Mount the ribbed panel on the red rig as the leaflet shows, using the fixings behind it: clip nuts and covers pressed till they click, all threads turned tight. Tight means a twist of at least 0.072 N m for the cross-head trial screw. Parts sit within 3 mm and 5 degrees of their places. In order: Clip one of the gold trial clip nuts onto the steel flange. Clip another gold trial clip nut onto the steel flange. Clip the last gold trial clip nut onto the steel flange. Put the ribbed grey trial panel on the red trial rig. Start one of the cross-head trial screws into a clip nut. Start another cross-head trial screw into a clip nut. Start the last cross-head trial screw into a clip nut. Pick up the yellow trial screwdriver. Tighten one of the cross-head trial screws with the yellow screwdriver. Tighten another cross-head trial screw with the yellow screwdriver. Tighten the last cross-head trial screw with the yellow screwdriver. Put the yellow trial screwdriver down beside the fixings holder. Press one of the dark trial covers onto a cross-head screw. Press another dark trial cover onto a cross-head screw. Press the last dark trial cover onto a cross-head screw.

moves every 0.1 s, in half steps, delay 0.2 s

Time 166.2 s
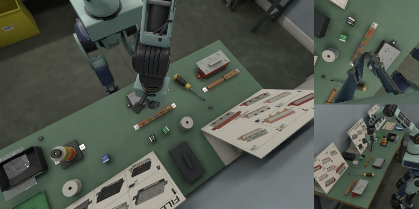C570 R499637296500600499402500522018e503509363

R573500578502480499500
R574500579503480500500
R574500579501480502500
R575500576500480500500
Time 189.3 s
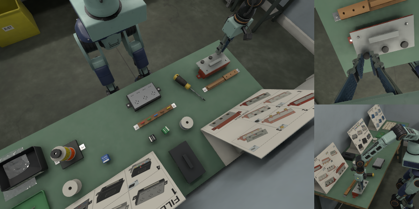C570 R588655378500600500414499449018e525533411

hold
hold
R502508499
R503516498
R502518499
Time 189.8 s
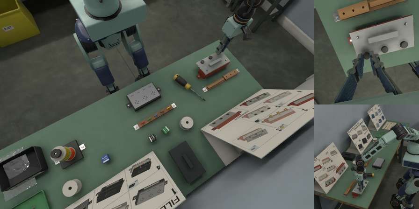C570 R588654378500600500414500449018e525532410

R499516498
R499516498
R500520500
R502520499
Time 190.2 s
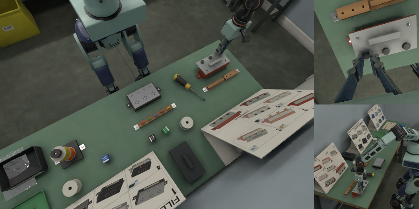C570 R588657378500600500414500449018e526534410

hold
hold
hold
R502508499
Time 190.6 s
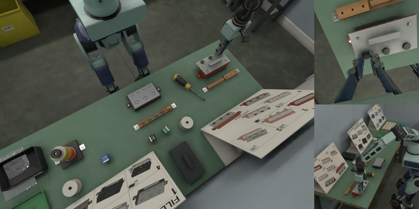C570 R588658378500600500414500449018e526535410

R502498499e499500508
R502496499
hold
hold
hold
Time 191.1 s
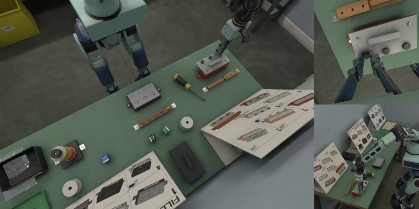C570 R588658378500600500414500449018e526535411

R502496499500500500510
hold
hold
hold
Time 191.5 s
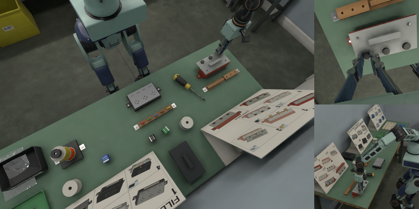C570 R588657377500600499414500449024e526535411

hold
R498486501
R498462501
R495436504
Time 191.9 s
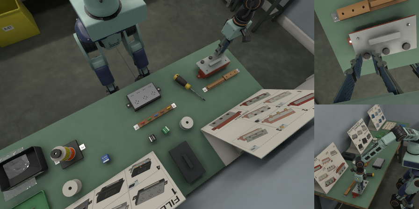C570 R588657377500600500414500449028e526534411

R492418506
R478418517
R458434534500500500540
R448456544498500501540
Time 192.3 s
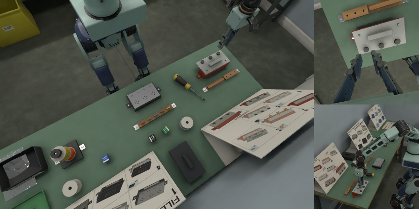C570 R587642378500600500414500449028e521526412

R447482542500500503540e458466531
R463498528500500503540e474484522
R486500511501500502540e492496509
R498502501501500502540e501502502
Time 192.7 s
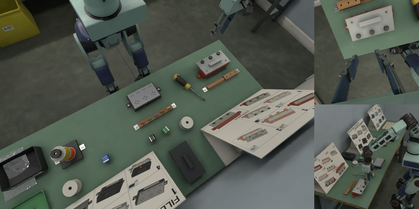C570 R577634386500600499414500449050e510515417

R500502500500500500532
hold
hold
hold
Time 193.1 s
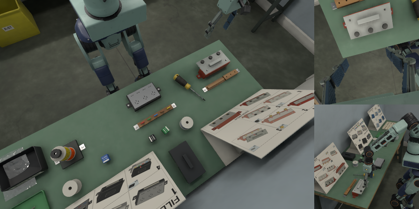C570 R575634388500600499414500449110e509514418

hold
hold
hold
hold
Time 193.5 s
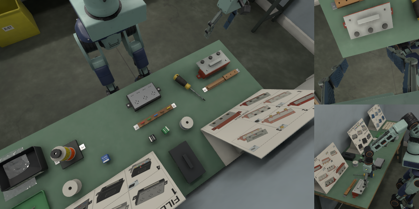C570 R575634388500600499414500449110e509514418

hold
hold
hold
hold
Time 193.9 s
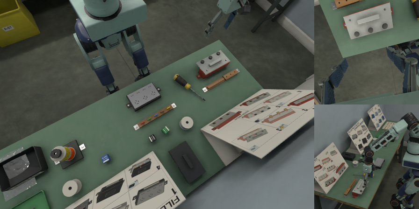C570 R575634388500600499414500449110e509514418

done
